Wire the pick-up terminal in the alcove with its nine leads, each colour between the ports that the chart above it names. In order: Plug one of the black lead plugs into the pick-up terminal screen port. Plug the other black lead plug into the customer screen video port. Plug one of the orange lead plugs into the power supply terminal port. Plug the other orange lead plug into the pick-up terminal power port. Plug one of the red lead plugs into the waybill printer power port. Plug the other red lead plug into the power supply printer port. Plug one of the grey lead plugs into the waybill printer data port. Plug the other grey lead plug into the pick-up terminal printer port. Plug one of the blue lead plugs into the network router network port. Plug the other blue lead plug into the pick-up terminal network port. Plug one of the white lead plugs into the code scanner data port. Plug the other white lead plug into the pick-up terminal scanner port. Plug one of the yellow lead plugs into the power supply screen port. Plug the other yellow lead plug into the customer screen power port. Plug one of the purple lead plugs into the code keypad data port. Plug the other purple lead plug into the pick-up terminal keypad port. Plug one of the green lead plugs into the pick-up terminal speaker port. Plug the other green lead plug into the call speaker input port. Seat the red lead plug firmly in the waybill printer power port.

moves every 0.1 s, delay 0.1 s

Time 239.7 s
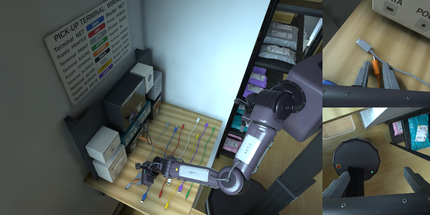C546 R628752457513599510562484577110e710709445 L468775379442582501501500600026e564682337

hold
hold
hold
L503495500
L507488500
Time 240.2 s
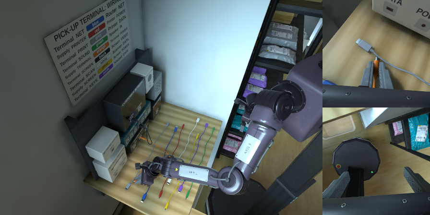C546 R628752457513599510562484577110e710709445 L468774379442582501501500600011e565682337

L515478499500499500500
L525469500500497499500
L534465500500496499500
L539465500500496499500e526490480
L542466501500497499500e528491482
